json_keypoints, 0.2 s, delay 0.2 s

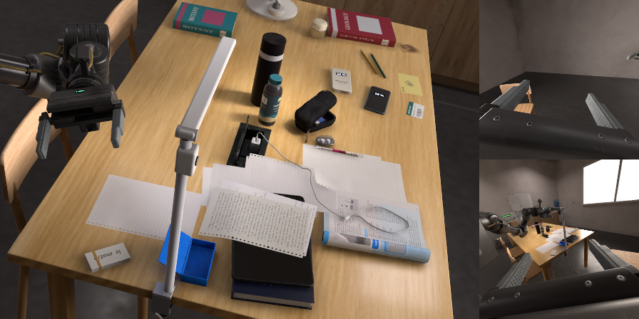R 504 -55 414, -7 99 -7, 99 8 11, 110. L 443 457 431, 88 -46 -7, -46 -84 -27, 110. Camera 1160 182 1072, -58 50 -64, 55 82 15
{"right": {"points": [512.9, -174.8, 422.3, 439.9, -60.5, 407.0, 568.8, -50.4, 420.8]}, "left": {"points": [337.3, 512.8, 439.2, 413.3, 402.5, 413.4, 473.4, 512.2, 448.5]}}

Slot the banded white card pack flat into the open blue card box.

{"right": {"points": [512.5, -175.0, 461.9, 439.6, -60.6, 446.6, 568.4, -50.5, 460.4]}, "left": {"points": [337.1, 512.9, 439.1, 413.2, 402.6, 413.3, 473.3, 512.4, 448.3]}}
